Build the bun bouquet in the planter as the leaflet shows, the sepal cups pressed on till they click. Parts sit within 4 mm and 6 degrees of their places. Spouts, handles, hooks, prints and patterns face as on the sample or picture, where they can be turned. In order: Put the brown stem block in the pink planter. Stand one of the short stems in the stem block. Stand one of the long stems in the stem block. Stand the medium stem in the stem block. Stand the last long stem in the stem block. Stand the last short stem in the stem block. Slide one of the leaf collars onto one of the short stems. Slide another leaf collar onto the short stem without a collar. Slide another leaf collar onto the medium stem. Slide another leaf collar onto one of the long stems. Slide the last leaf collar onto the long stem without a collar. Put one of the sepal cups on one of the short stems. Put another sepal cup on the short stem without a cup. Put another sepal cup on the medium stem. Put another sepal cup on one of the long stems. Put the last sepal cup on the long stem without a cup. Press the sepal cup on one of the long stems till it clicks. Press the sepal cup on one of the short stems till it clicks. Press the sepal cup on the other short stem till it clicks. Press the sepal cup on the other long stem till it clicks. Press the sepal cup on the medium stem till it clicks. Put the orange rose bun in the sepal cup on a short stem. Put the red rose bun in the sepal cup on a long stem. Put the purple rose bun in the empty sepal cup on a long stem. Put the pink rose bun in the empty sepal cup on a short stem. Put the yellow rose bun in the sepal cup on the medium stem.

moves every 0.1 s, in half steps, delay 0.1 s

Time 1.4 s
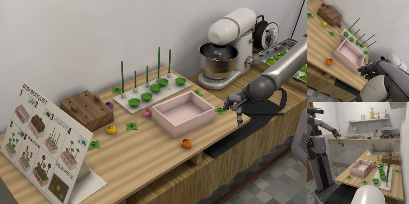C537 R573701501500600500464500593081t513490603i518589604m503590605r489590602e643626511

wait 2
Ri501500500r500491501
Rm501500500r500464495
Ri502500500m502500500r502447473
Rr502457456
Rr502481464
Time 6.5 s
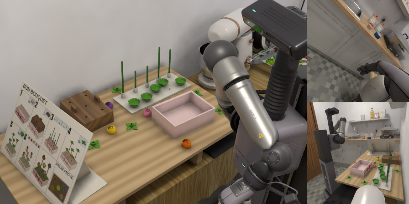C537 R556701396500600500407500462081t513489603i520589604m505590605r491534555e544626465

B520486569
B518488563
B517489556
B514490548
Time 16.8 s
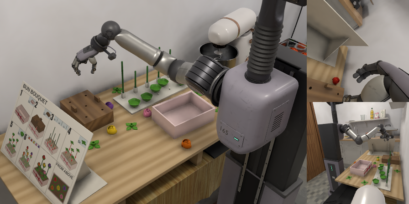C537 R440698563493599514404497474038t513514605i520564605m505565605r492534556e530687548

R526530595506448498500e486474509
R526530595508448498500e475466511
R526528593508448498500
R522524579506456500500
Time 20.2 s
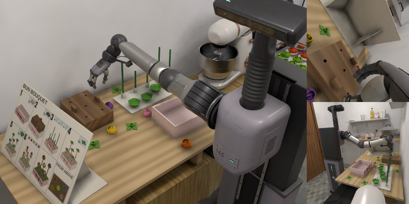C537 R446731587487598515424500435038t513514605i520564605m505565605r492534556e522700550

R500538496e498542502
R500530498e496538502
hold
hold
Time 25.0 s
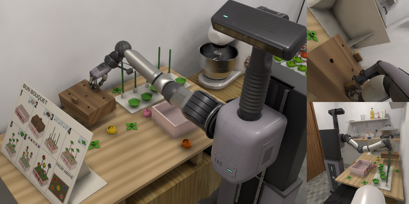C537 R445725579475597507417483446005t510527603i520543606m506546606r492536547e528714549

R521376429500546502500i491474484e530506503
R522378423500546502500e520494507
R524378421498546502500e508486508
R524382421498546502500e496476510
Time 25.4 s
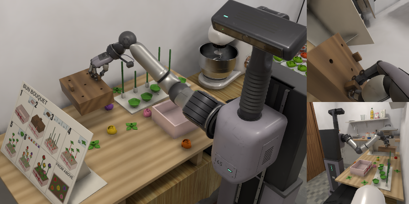C537 R449705568478596514407483469005t509527603i521543606m506546606r492536546e532713550

R524386421498544502500e482470509
R521400429500540502500t513544469m497473479e478466509
R517422443500530502500
R512448461500520502500
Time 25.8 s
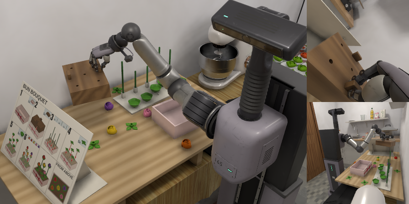C537 R452689558481596518402482490005t510527603i521543606m506546606r492536546e529708552

hold
hold
hold
hold
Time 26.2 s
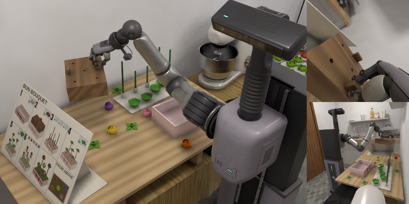C537 R453686555481596519402482495005t510527603i521543606m506546606r492536546e528707552

hold
B498501499
B493503498
Rt514544469m497472478 B484505495
B475508493
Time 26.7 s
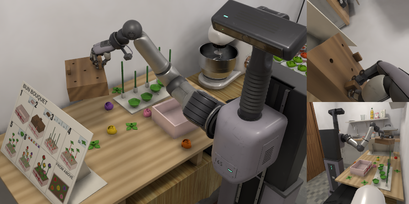C537 R454686556482596519402482495005t510527603i521543606m506546606r492536546e531707554

B467511490
B461514488
B454516485
Ri490472483m498477481 B448518483
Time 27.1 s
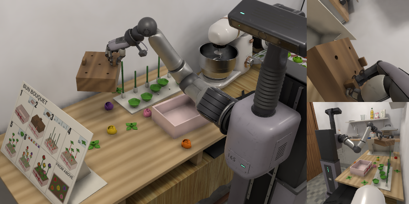C537 R472686566482596520402482498005t517526604i521545606m505542605r492536546e550707561

Rt504546468i490471482m498480483 B443519482
Rm499486489 B439521481
R502496498500502502500t493543470i490470481m499493495 B435523480
Rt488539472i491470480m500502503 B433524479
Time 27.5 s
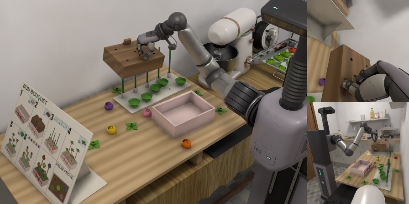C537 R502686581483596520402482503000t533533601i520544606m504526593r492536546e581707573

Rt486537474i492472483m501506506 B432524479
B432524478
Rt484537474i492474484m499495495 B433523479
R500496496 B435523479
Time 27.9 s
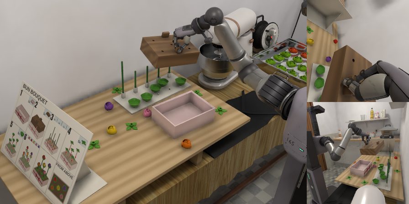C537 R538686597484596521402482511000t533534601i519544606m505531598r492536546e616707583

B438522480
Rt483538473i492474485m499498499 B441520482
B446518484
Ri492475485m500500501 B452516485
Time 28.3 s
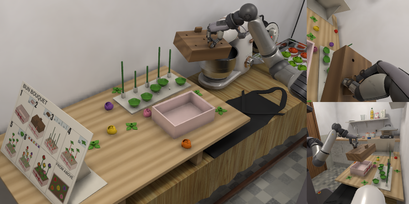C537 R571686609485596522403482516000t532533601i519544606m504528595r492536546e647707591

B459514487
B467512489
B474509492
B482506494
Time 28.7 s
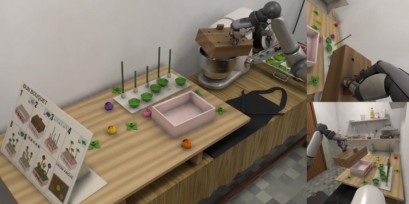C537 R593686615486596523404482520000t532533601i520544606m504528596r492536546e666707594

Ri492475486m500499499 B490503497
hold
hold
hold
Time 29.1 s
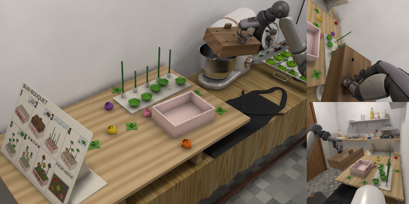C537 R597686617486596523404482520000t532533601i520545606m504529596r492536546e669707595

hold
hold
R491504488
R477512475500498498500
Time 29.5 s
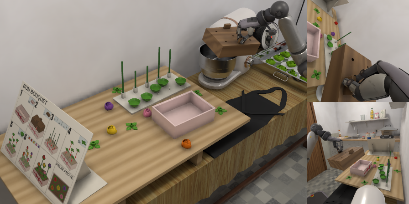C537 R597686617486596523404482520000t532533601i520545606m504529596r492536546e669707595

R458524456500496496500
R443534441500494494500
R431542431500492494500
R427546424498492492500
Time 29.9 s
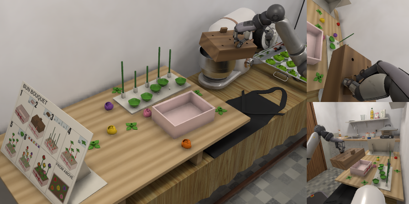C537 R591690610488597522403484518000t532533601i520545606m504529596r492536546e668706595

R425548424498492492500
R426548422498492492500
R425550424498494494500
R426548422498492494500e454484500
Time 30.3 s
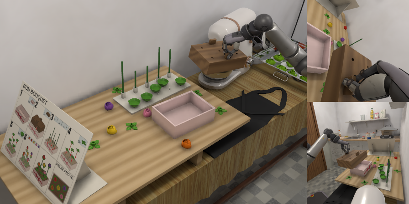C537 R579698599492598521402489514000t532533601i520545606m504529596r492536546e663703596

R427548424498492494500e452478500
R427548424498492494500e446474497
R427548424498494494500
R425548424498494494500
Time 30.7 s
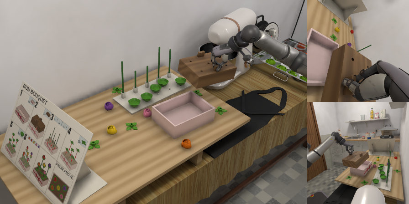C537 R567707587495598519401493511000t532533601i520545606m504529597r492536546e655699596

R426548422498492494500
R425548424498492492500
R427548424498492492500
R429546427500492494500
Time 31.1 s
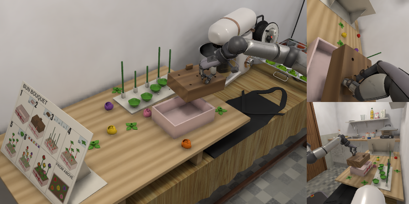C537 R555715575499598518400498507000t532533601i520545606m504529597r492536546e644692594

R441538437500494496500
R456528452500496498500
R475516471
R489504485500498500500
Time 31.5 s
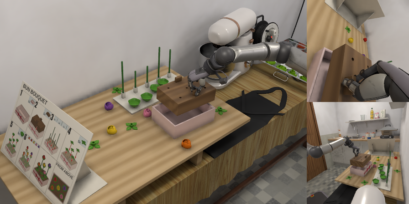C537 R546722566502598518400501504000t532533601i520545606m504529597r492536546e635686590

hold
R500496498
hold
hold
hold
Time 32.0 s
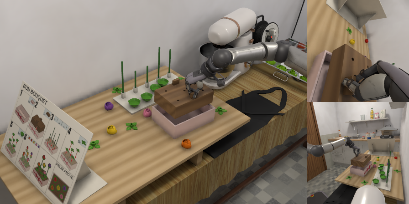C537 R545722565502598517400502503000t532533601i520545606m504529597r492536546e634686590

hold
hold
R502496500
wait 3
R502496498
R502500496496502500500
R504504494492502500500
R504508494488502497500
R502510494488502497500
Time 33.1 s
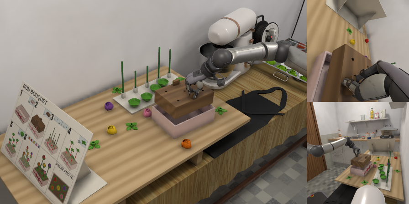C537 R545723564503599514400502504000t532533601i520545606m504529597r492536546e635686590

R502512496
R502512496
R502512498498500500500
R502508502
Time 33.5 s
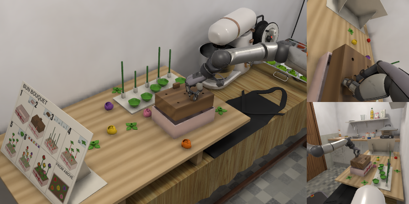C537 R545725564504599510400504504000t532533601i520545606m504529597r492536546e635686590

R504504508
R503502512
R504502510
R502504504
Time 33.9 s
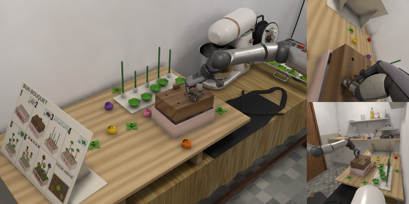C537 R545727566504599509400504504000t532533601i520545606m504529597r492536546e636687591

R502508500502500502500
R502510496
R502512496
R502512496502500500500
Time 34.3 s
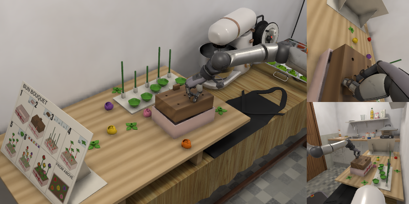C537 R545729566504599510400503504000t532533601i520545606m504529597r492536546e636687591

R502512496504500500500
R502512496
R500512494504500500500
R500512494504500500500
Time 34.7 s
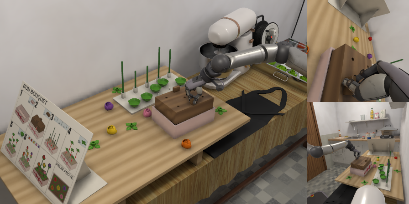C537 R545731565504599511400503504000t532533601i520545606m504529597r492536546e636687591

R500512494504500500500
R500510494506500498500
R500510494
R500510494506500498500
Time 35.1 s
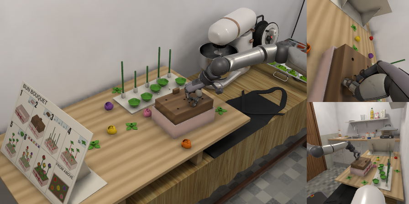C537 R545734565505599513400504504000t532533601i520545606m504529597r492536546e635687590

R500512494
R502512496
R502512496
R502512498
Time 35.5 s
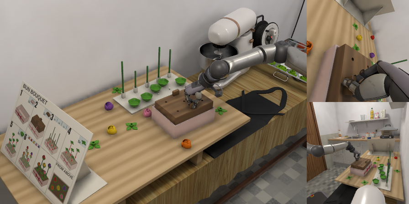C537 R545736564505599515400505504000t532533601i520545606m504529597r492536546e634686590

R502512498
R502512498502500502500
R502512498
R502512496
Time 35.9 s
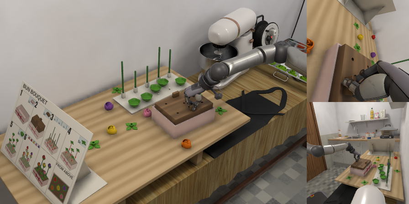C537 R545738564505599515400504504000t532533601i520545606m504529597r492536546e634687590

R502512496
R502512496
R502512498
R502512498
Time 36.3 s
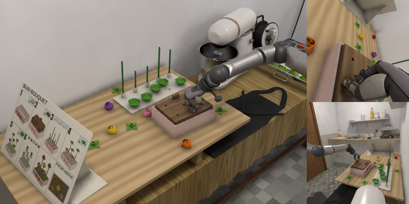C537 R545741564505599516400504504000t532533601i520545606m504529597r492536546e634687590

R502510500502500502500
R504510502504500504500
R504508502
R504506500
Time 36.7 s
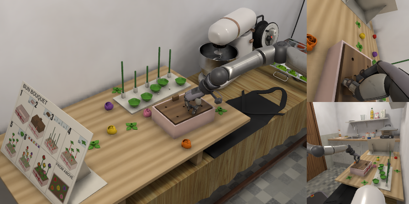C537 R546743564504599517400503504000t532533601i520545606m504529597r492536546e634687590

R502504500
hold
hold
R502498498502500500500
hold
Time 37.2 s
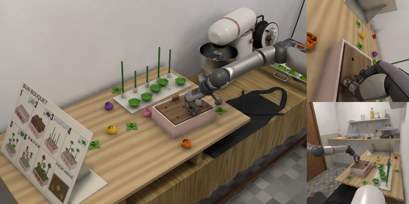C537 R546744564503599517400502504000t532533601i520545606m504529597r492536546e634687590

hold
hold
Rt490508497i501502501m502516511
Rt499476501i501510501m502518510
Rt496469502i498510501m501516507
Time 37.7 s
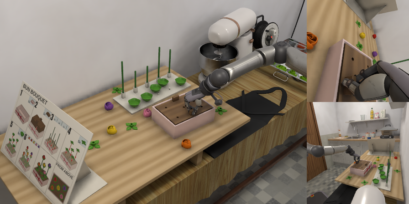C537 R546744564503598517400503504002t532530601i520548607m505541605r492536546e634687590

Rt495469502i496510500m500514502
R500502500500500500500t498487500i495510499m501514502
Rt500499500i497510499m501515502
R500500500t502506500i501513499
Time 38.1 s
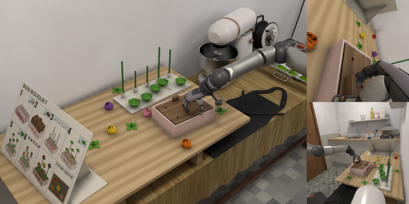C537 R546744565503598517400502504042t528504603i516559606m506558608r492536546e634687590

Rt502506500i508516500
Ri506505501m501506500
Ri505493501m501506500
Ri503490501m500501500
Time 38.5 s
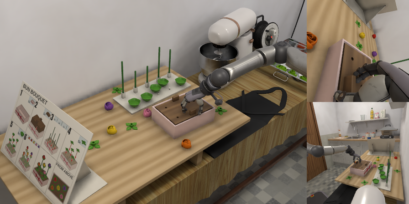C537 R546744565503598517400502504046t530509603i522569607m507566608r492536546e634687590

Rt500501500i502490501m500498500
Ri499490501
Ri497490500m500498500
R502498498t485499501i496508497m499506497r500498509
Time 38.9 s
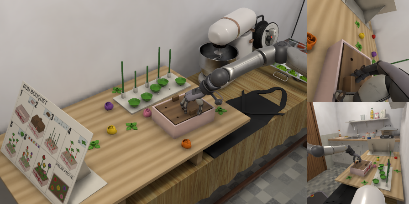C537 R545743564502598517400502504039t530510603i523560609m507564608r492536546e634687590

R504488498i496513495m499506497
R502470500t488499501i497515494
R500448498t493500500i499506498
R500442498i500500501
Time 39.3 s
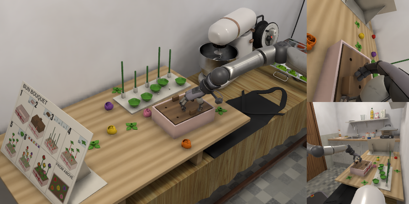C537 R546740565503598517400502504050t515509604i519572603m506569605r492534555e635687590

R502446498i501497502
R502460498
hold
hold
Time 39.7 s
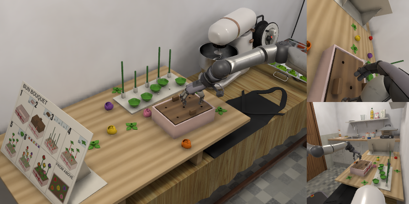C537 R546733565503598517400503504048t512509604i520570605m506570605r492534555e635687590

hold
hold
B500499500
B500491500
B501478500
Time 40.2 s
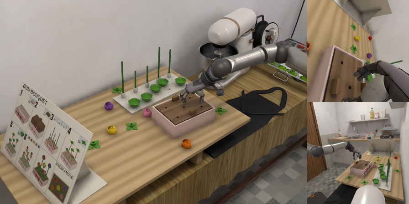C537 R546733565503598517400502504048t512509604i520569605m506570605r492534555e635687591

B501462500
B502450500
B502443500
B502442499
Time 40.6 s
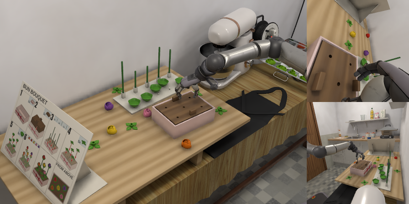C537 R538733580503598517400502504048t512509604i520569605m506570605r492534555e626687608

B501446499
B501456500
B501469500
B500486500
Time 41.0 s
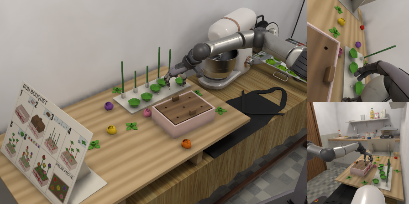C537 R528733599503598517400503504048t512509604i520569605m506570605r492534555e617687625

hold
hold
hold
hold
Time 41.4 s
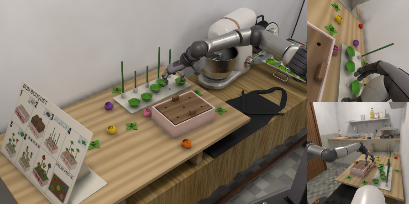C537 R528732600503598518400502504048t512509604i520569605m506570605r492534555e617687626

hold
hold
hold
R496488504498504500500t500505500i500495500m500495500
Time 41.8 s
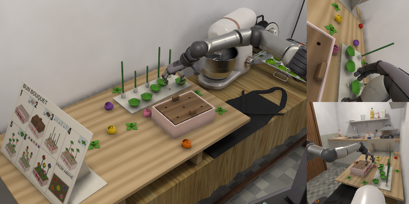C537 R527733600503598517400503504048t512509604i520569605m506570605r492534555e617687626

R487480513498508502500
R468468535494516504500t500505500i500495500m500495500
R451464556492522504500t500504500i500495500m500495500
R434464575490528506500t500504500i500496500m500495500
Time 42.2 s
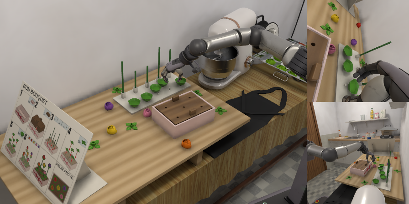C537 R525730604503599515400502510038t513514604i520564605m506564605r492534555e615686625

R424470587488532505500i500496500
R417476594488534507500t500500501i500500501m500499500
R415482596488536505500t501513498i499494499m500494498r500500499
R417490594488534505500t500502500i500499500m500499500r500500501
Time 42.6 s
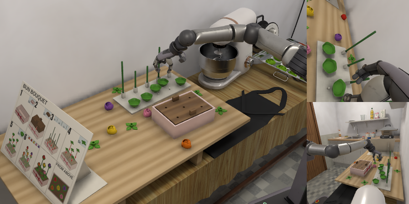C537 R512726617503600508404501526031t513517605i520561606m506560605r492534555e607680620

R424498587490532508500r500500501
R441506565492526508500
R462512542496518506500
R481510521498510504500r500500499
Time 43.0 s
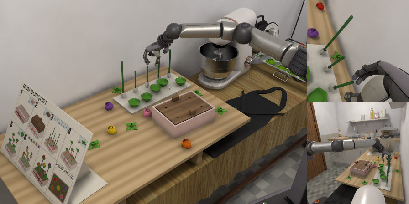C537 R501726630501600501409501542027t513520604i520559605m506559605r492534556e595678608

hold
hold
hold
hold
